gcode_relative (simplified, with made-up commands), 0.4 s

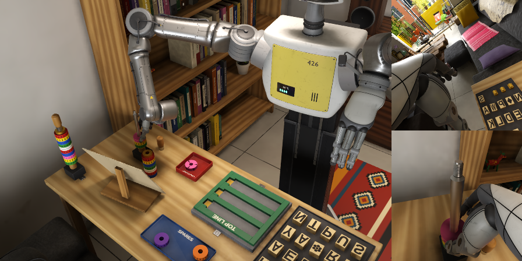R 362 -596 927, 39 -32 -87, -67 -74 -3, 29, tips 13 18 134, 17 78 136, 7 48 68, -11 47 60. L 500 247 1339, 0 0 -100, -100 0 0, 104, tips 9 10 133, 25 -112 135, 6 -113 135, -11 -113 131. Base. Camera 1267 375 1990, -62 -46 -63, -55 83 -7

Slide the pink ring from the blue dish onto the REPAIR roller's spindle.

T1 G91 G1 X-5.2 Y4.2 Z3.9 A0.1 B0.0 C0.6 S31.7
T1 M100 (thumb) 0.2 -6.6 0.1
T1 M100 (index) -1.3 6.1 0.9
